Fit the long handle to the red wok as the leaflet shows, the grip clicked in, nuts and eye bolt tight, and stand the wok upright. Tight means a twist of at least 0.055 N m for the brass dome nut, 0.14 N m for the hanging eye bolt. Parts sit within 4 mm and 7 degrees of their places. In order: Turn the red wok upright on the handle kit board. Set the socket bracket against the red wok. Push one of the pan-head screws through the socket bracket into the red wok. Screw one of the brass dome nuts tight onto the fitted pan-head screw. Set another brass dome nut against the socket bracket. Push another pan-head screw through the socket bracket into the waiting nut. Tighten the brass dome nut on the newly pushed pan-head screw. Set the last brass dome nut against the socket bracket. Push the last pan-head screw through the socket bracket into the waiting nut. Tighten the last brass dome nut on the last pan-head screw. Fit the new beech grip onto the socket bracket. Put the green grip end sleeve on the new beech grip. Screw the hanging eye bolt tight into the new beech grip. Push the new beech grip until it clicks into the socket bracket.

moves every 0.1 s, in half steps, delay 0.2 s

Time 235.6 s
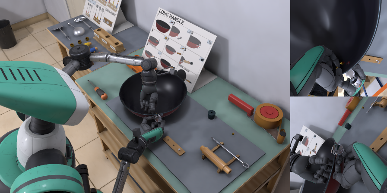C543 R490719451494503600597522505000t518535607i519553608m507544565r490543558l478541553e437749331 L489719451496537407523410463000t518463605i519446608m506456563r490457556l478459551e417679510

hold
hold
hold
hold
L499498496498510474500e478492512
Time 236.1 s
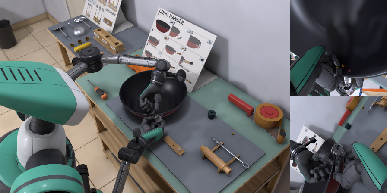C543 R490719451494503600597522505000t518535606i519553608m507544564r490543557l478541553e437749331 L489719451495537407558426467000t518463605i519446608m506456563r490457556l478459551e424679506

L499498496497522445500t501495499i501507496m500499500
L497498497497530426500
L500500497495532416500
L500500497496536408500t500495498
L500500497496536411500
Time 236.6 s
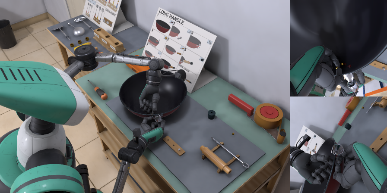C543 R490719451494503600597522505000t517535606i519553608m507544564r490543557l478541553e437749331 L489719451495537407526411463000t518463606i519446608m506455563r490457556l478459551e416679510

L499500496499522443500
L499500496499508479500
hold
hold
L499498496500500500500
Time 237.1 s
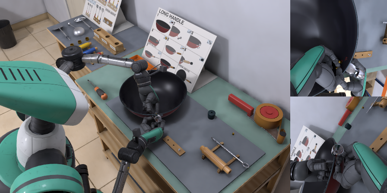C543 R490719450494503600597522505000t517535606i519554608m507544564r490543557l478541553e437749331 L489719451495538407464413467000t519463606i519446608m506455563r490457556l478459551e401682515

Lt500497499i501505498
Lt500499500i500501500
Lt500501500i500499500
Lt500502500i500498500
Lt500503500i500498500
Lt500503501i500497500
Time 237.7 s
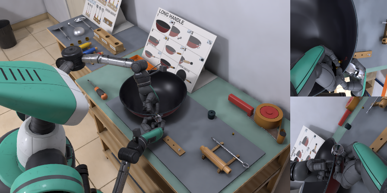C543 R490719450494503600597522505000t517535606i519554608m507544564r490543557l478541553e437749331 L489719451495537407464413467000t519464606i519445608m506455563r490457556l478459551e401682515

Lt500503500i500496500
Lt500501500i499496501
Rt501505498i500496499
Lt500499500i499497502
L500502500500498503500
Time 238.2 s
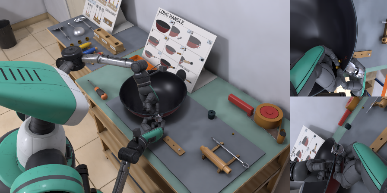C543 R490719451494503600597522505000t518535607i519554608m507544564r490543557l478541553e437749331 L489719450495537407464413467004t519467606i519442606m506455563r490457556l478459551e401682515

L500502500500496511500e511492498
L499502499500488533500i500497502
L499500499501476562500
L499500499503466588500
L497500497504460603500e589486466
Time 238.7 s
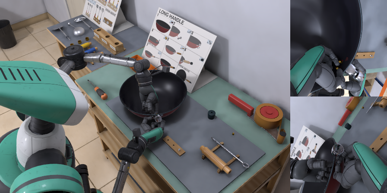C543 R490719451494503600597522505000t517535607i519554609m507544564r490543557l478541553e437748331 L489719451496537407481408464004t519467606i519441608m506455563r490457556l478459551e404681514

L497498497504464592500
L499498499504480554500
L499500499i500500501
Li499500500
hold
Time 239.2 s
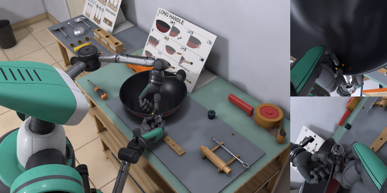C543 R490719451494503600597522505000t517535607i519554609m507544564r490543557l478541553e437748331 L489718451496538407551421466004t519466606i519440608m506455563r490457556l478459551e421678507

L500498500i499500500
L500494503
L501492504501494513500i500501500
L500494503501480545500t499500500i500499500m500501504r500502502l501501502
L500498500502470575500m500501506r500501504l501503503
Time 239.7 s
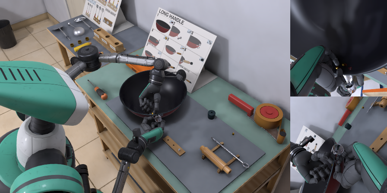C543 R490719451494503600597522505000t517535607i519554609m507544564r490543557l478541553e437748331 L489718451496538407555423466004t519467606i518440608m506455563r490457556l478459551e423678507

L501500499503466588500m500500506l501502505
L500498500503472574500t499501500m500500506r500501506l500501503
L497498500502484540500m500500502r500501505l500500502e522502485
Lm500500502r500501505l500500502
L500500500m500500502r500500502
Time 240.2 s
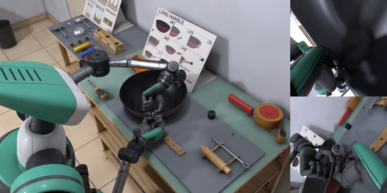C543 R490719451494503600597522505000t517535607i519554609m507544564r490543557l478541553e437749331 L489717451495538407594471483005t518467606i518439608m506456571r490460563l478461556e433680499

L500500500r500500502l501500502
Lr500500501l501500502
Lm500500501
R499498501
Lm500501501
